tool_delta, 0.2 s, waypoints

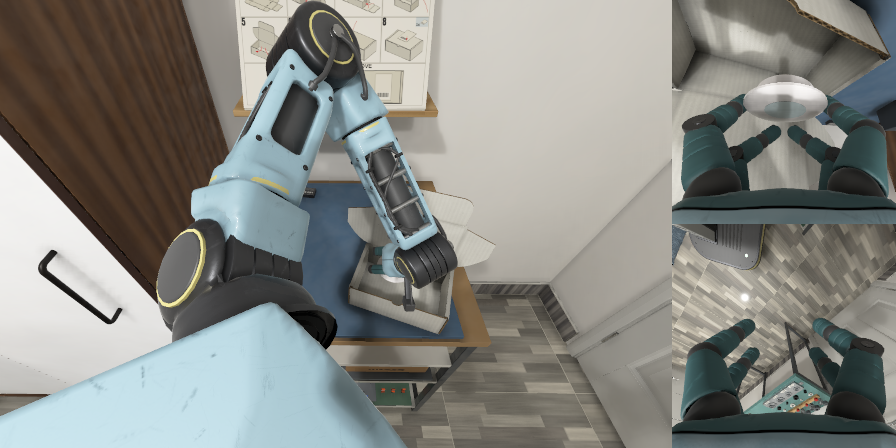R 377 333 -124, 5 100 5, 73 -7 68, 59, tips 18 -37 131, 19 38 131, -19 38 131, -19 -37 131. L 129 512 380, 0 81 59, -100 0 0, 66, tips 18 42 131, 19 -40 131, -19 -11 126, -19 12 126. Base. Head 63 46. Camera 651, 0 72 69, 100 0 0

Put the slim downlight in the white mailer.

R500499500500500500501t500500500i500500500m500501500r500500500 L509493523518508529485t500481498i500529495m500500500r500500500 B500500500 E498500
